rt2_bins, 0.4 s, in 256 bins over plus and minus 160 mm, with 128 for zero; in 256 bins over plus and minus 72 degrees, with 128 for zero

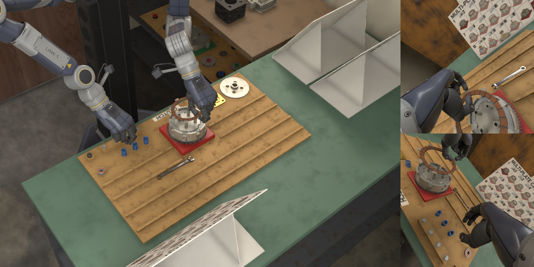R 401 -247 111, -2 0 -100, 90 43 -2, 25, tips 15 27 125, 24 67 125, 6 67 125, -9 40 66, -21 39 59. L 497 -25 137, 7 1 -100, -100 0 -7, 6, tips 19 -32 107, 19 -60 108, 7 -45 63, -10 -43 56, -22 -42 51. Base. Camera 1306 -699 1303, -49 42 -76, 61 79 3

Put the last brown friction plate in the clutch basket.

0 128 128 128 128 128 128 189 128 128 128 128 128 128 128 128 128 128 128 128 128 128 128 128 126 127 128 128 128 255 128 128 128 128 128 128 128 128 128 128 128 128 128 128 128 128 128 128
